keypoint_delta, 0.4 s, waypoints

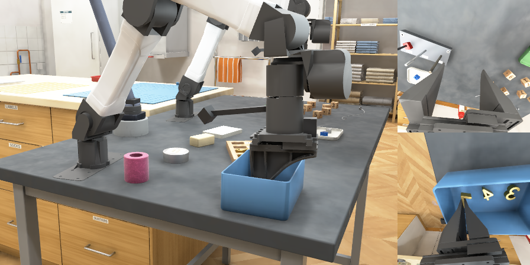R 95 232 621, 2 100 -9, 30 8 95, 3. L 270 152 1315, -1 100 0, 30 1 95, 75. Camera 271, 0 23 97, 100 -1 0

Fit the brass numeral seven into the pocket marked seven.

R504443540525500508517498501
